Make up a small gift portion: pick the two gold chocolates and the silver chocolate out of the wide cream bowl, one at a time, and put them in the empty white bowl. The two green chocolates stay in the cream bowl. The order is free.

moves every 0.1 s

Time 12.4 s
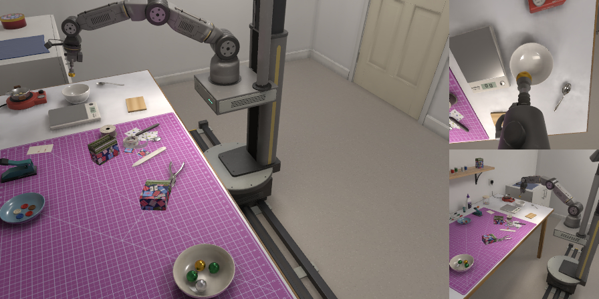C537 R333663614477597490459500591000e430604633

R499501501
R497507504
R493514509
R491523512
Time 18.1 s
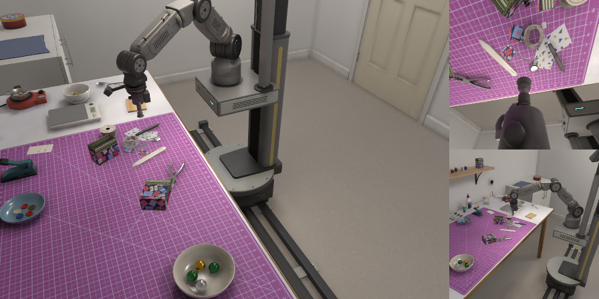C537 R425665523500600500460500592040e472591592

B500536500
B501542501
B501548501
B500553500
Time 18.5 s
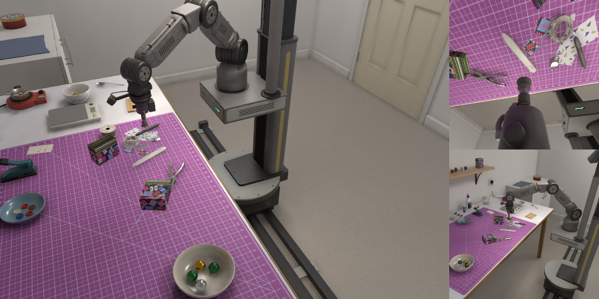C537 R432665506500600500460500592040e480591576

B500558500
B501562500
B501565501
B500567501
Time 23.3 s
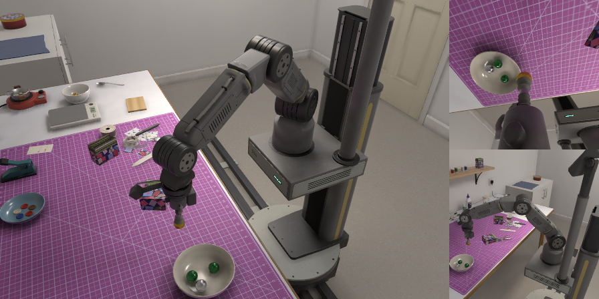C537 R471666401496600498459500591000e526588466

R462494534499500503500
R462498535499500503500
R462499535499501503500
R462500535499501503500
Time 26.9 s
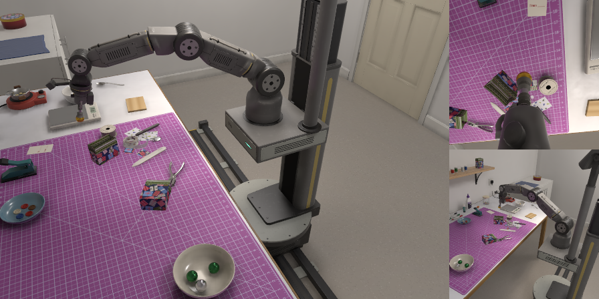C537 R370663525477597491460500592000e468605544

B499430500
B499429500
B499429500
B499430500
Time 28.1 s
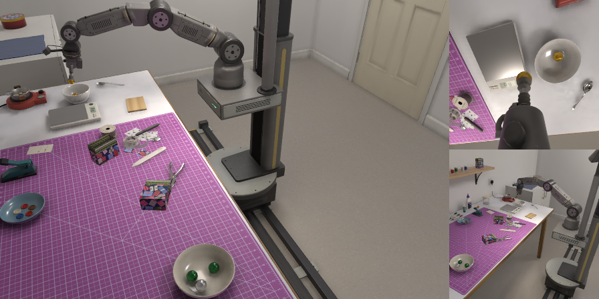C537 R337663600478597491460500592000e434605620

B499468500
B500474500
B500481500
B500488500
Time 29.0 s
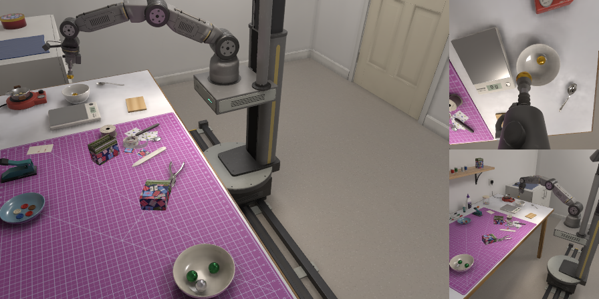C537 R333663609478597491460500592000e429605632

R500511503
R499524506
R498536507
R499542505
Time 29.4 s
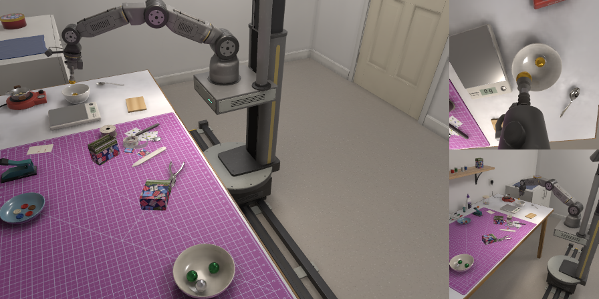C537 R332673612478597491460500592000e428607633

R500543503499500500500
R500538501
R500529501
R500519500
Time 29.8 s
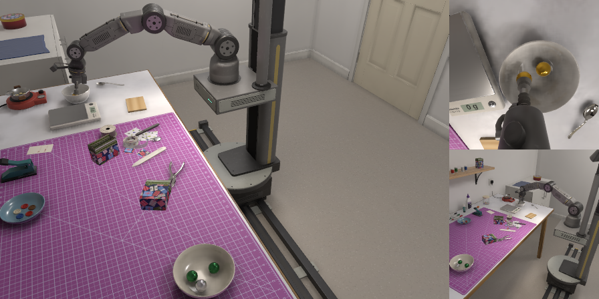C537 R332689612478597490460500592000e425613633

R500511500
R500507500500500500530
hold
R500501500
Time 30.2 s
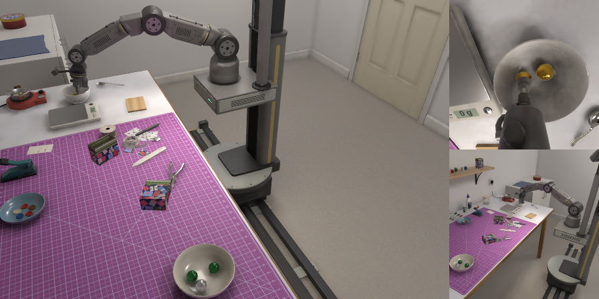C537 R332692612477597490460500592000e424614633

hold
hold
hold
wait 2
R500492500
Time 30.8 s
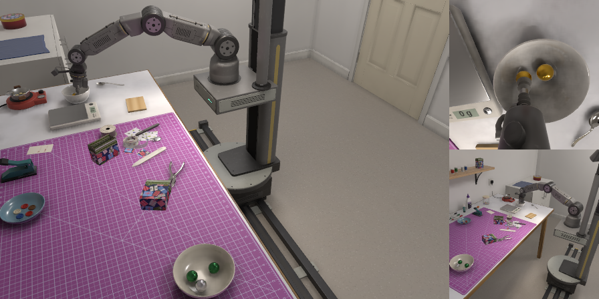C537 R332693612478597490460500592040e424614633

R500484500
R501473499
R503465497
R511460490501500499500
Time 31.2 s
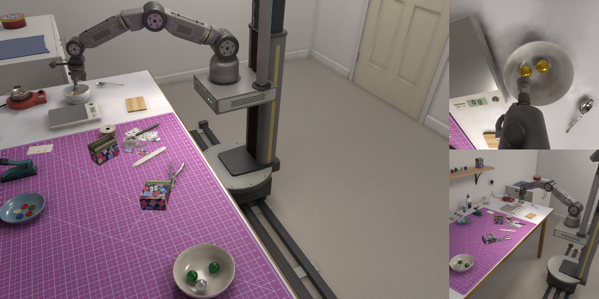C537 R333682612477597490460500592040e426609633

R519460481501500498500
R528467473501500497500
R534477469502500497500
R536486465502500497500
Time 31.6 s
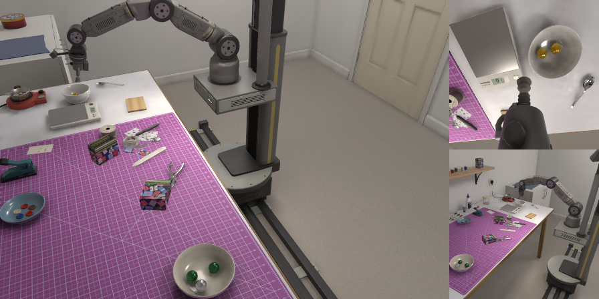C537 R344667601481598492460500592040e435598628

R537492464501500497500
R538496464501500496500
R539498463502500496500
R539500463502500497500
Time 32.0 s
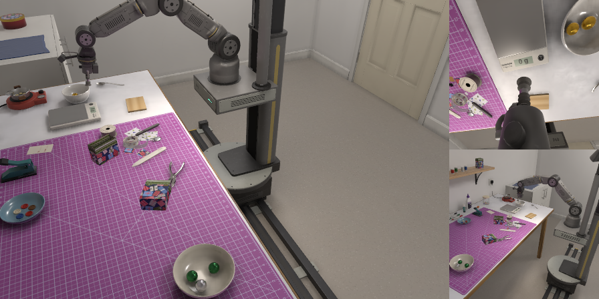C537 R361665585486599494460500592040e445591621

R538500464501499497500
R538500464501500496500
R538500463501500496500
R539500463502500497500
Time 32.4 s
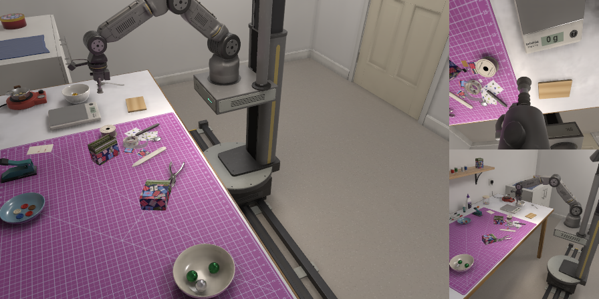C537 R378665569490599496459500591040e452588615

R539500464502500497500
R538500463501500496500
R538500463501500496500
R538501463501500497500
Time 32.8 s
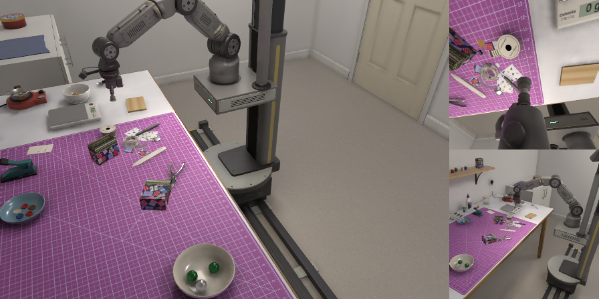C537 R395665552495600498460500591040e458588609

R539501464502500497500
R536500466501500497500
R532499469501500497500
R526500475
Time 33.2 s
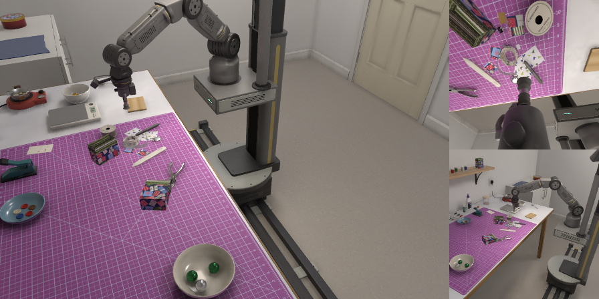C537 R410665537500600500460500591040e463591602

R519501482
R510500491
R503500497
hold
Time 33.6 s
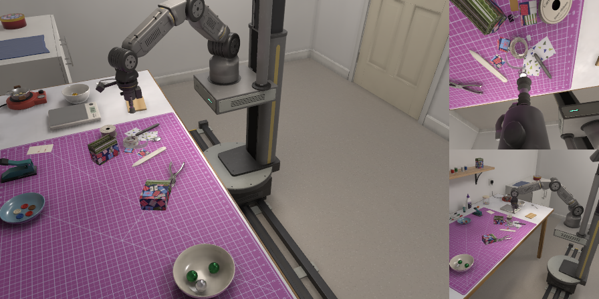C537 R416665532500600500460500591040e465592600

hold
hold
B500504500
B500510500
B500516500
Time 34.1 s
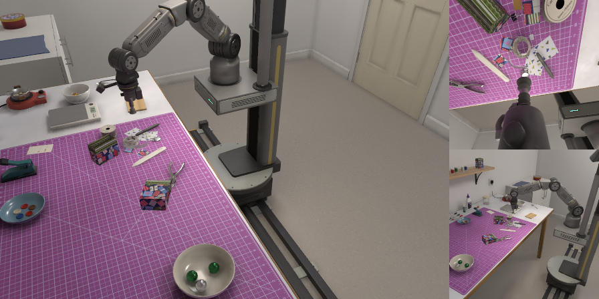C537 R416665531500600500460500591040e466592598

B500523500
B500529500
B501535499
B501541499
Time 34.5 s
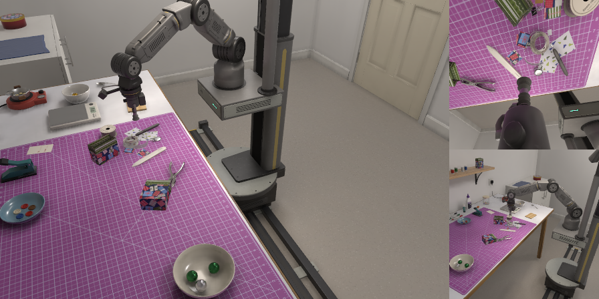C537 R422665517500600500460500592040e471592587

B500546499
B500551500
R500500500 B501556500
B501560499
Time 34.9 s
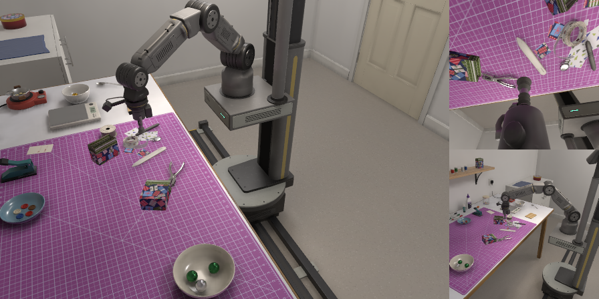C537 R430665499500600500460500592040e480592567

B500563499
B501566499
B501569499
B500570499
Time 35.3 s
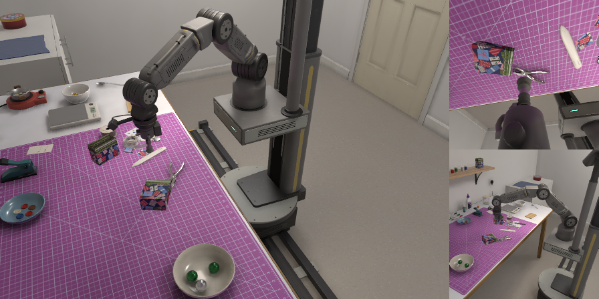C537 R443665470500600500460500592040e491592541

B501571500
B501572500
B500572499
B500571499
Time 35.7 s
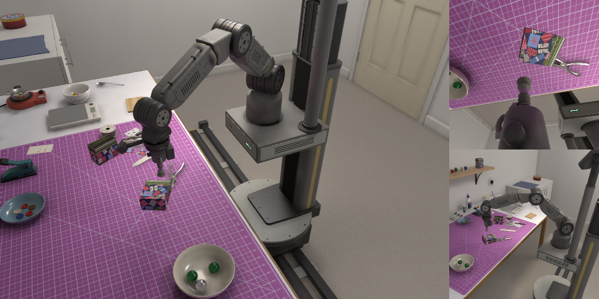C537 R456665441500600500460500592040e504592512

B501569499
B501568499
B500566499
B500562500
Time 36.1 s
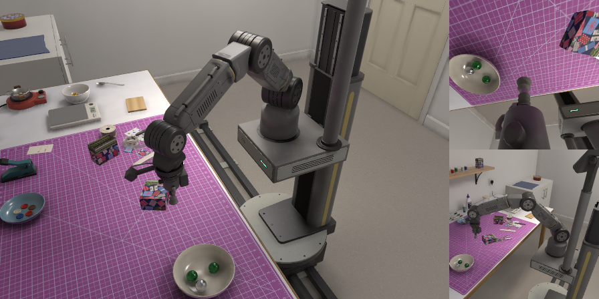C537 R467665414500600500460500592040e516592484

B500558500
B500554499
B500550499
B500545499
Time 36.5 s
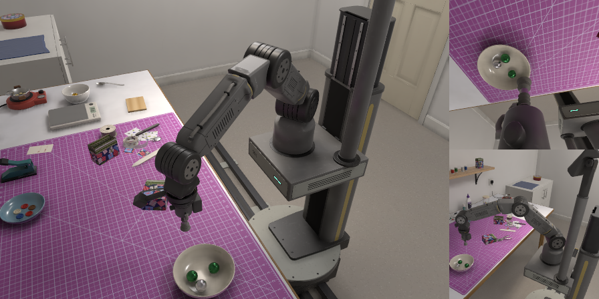C537 R477665393500600500461500592040e526592462

B501539500
B500534500
B499527500
B500521500
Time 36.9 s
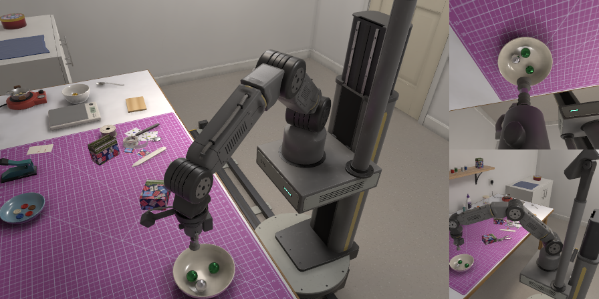C537 R482665380500600500461500592040e532592448

B501514500
B500508500
hold
hold
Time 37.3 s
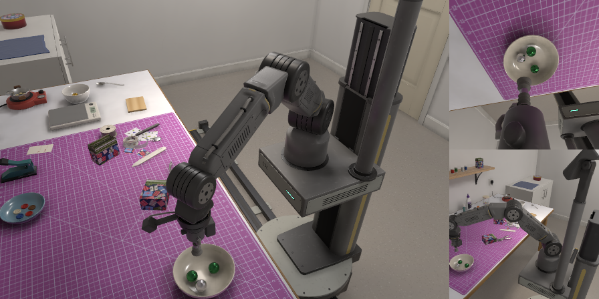C537 R483665377500600500461500592040e534592444

hold
hold
hold
hold
R502510498500500500460
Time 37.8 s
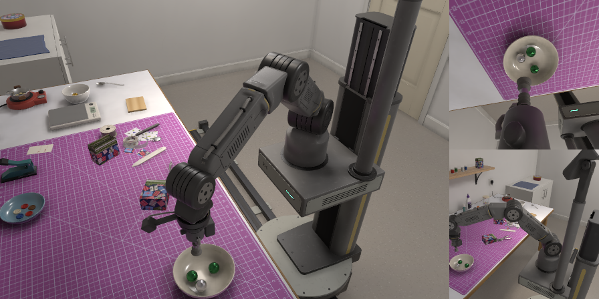C537 R483665377500600500461500592040e533592445

R503522497
R503533496500499500500
R503539497
R502539498
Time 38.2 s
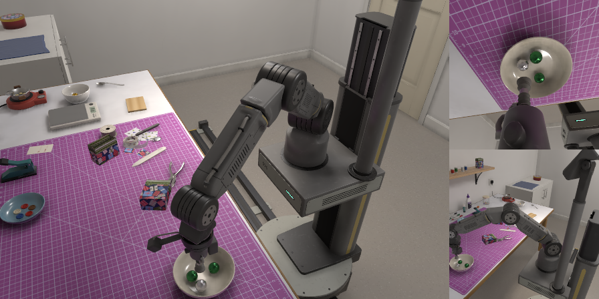C537 R485681376500600501460500592000e532596441

R501534500
R500525500
R500518500
R500511500
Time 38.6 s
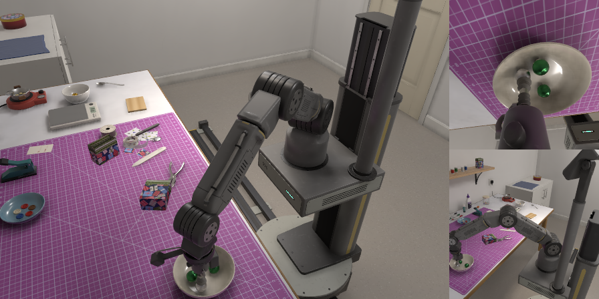C537 R485691376500600500460500592000e530600438

R500506501
hold
R500501500
hold
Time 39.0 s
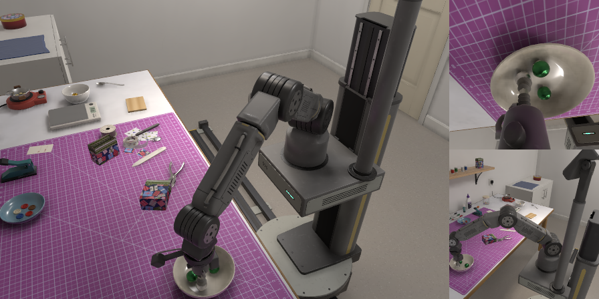C537 R485692376500600500460500592000e530601438

hold
R500494500
R499486500
R499475500
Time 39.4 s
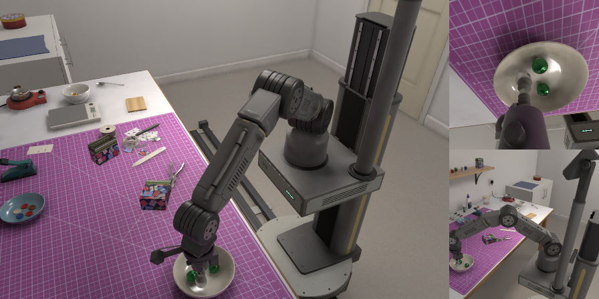C537 R485688376500600500460500592000e531600439

R498467502
R493461508500500501500
R485459515499500502500
R477464524499500502500
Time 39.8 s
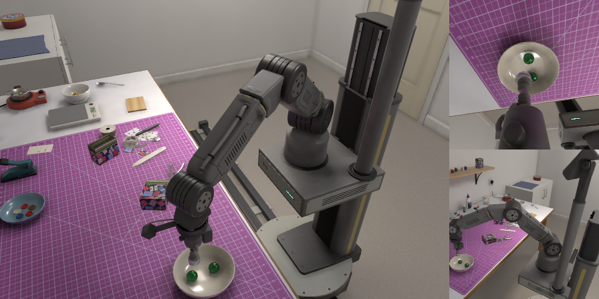C537 R480671380498600499460500592000e532592444

R471473531499500503500
R467483534499499503500
R466489536499499503500
R464494537499500503500
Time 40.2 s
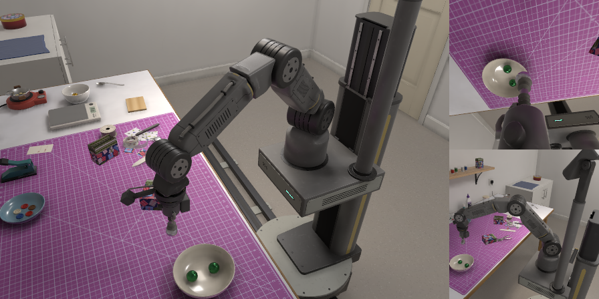C537 R468664394494600497459500591000e530587453

R464497537499500503500
R464500537499500504500
R465500537499500504500
R465500537499500503500
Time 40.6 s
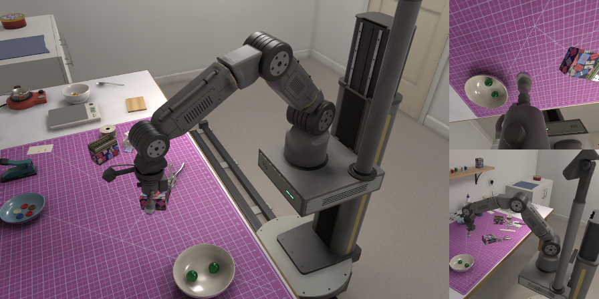C537 R450663412488599495459500591000e525585460

R464500537498500503500
R465500537498500503500
R465500537499500504500
R464500537499500504500
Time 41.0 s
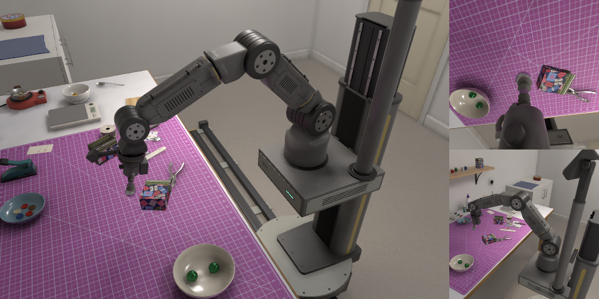C537 R436663427484598493459500591000e519586467

R464500537499500503500
R465500537499500503500
R465500537498500504500
R467500535
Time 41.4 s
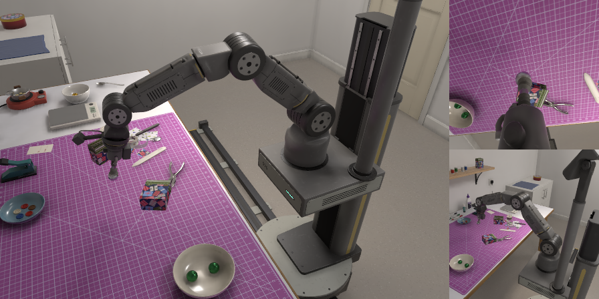C537 R421663443479597491459500591000e511590473

R469500532499500503500
R476500525
R483500519
R491500509
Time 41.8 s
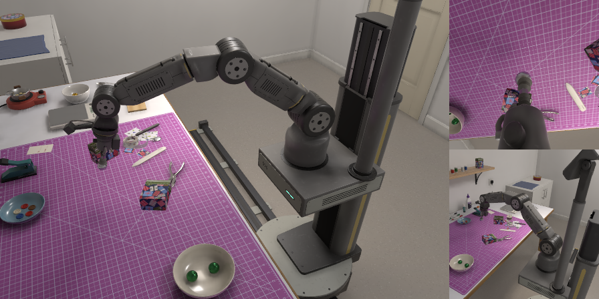C537 R410663456477597490459500591000e505595478

R497500503
hold
hold
hold
B500496500
